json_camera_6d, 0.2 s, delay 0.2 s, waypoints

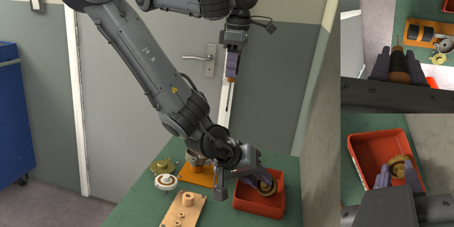R 216 160 710, 69 52 51, 71 -34 -62, 27. L 181 -122 864, -4 91 40, -40 35 -85, 28. Base. Camera 461, 5 -92 -40
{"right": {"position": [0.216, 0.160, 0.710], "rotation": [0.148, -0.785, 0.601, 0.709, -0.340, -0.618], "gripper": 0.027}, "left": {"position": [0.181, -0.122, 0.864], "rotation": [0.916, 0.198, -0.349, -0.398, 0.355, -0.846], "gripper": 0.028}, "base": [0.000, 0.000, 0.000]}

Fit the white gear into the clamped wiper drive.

{"right": {"position": [0.211, 0.155, 0.708], "rotation": [0.155, -0.785, 0.600, 0.705, -0.338, -0.624], "gripper": 0.027}, "left": {"position": [0.181, -0.123, 0.864], "rotation": [0.913, 0.202, -0.354, -0.405, 0.354, -0.843], "gripper": 0.000}, "base": [0.000, 0.000, -0.001]}
